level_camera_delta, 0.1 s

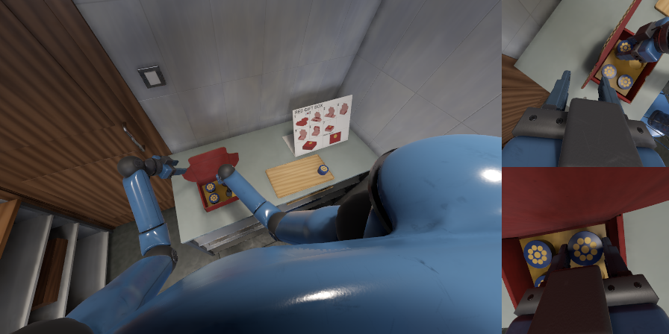R -140 833 451, -16 93 34, 91 0 40, 56. L -330 650 416, 31 80 51, 74 13 -66, 50. Base. Camera 897, 0 84 54, 100 0 0

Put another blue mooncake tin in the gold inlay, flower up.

R499516498500500500496 L500500500 B500500500
